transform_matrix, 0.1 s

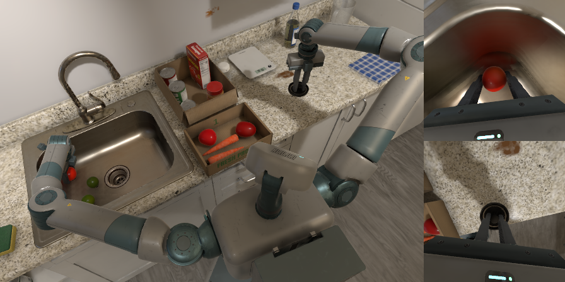R 525 -395 277, 0 0 -100, -26 -97 0, 22. L 679 677 29, 12 31 -94, 92 -38 0, 64. Base. Camera -182 187 1113, 57 -14 -81, -35 -93 -8
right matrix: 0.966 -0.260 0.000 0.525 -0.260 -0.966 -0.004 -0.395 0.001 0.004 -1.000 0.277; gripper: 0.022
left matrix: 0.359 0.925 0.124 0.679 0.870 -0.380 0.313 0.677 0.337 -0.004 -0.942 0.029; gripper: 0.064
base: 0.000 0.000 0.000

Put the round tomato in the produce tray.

right matrix: 0.966 -0.260 0.000 0.525 -0.260 -0.966 -0.002 -0.395 0.001 0.002 -1.000 0.278; gripper: 0.001
left matrix: 0.359 0.925 0.125 0.676 0.870 -0.380 0.313 0.670 0.337 -0.004 -0.941 0.081; gripper: 0.062
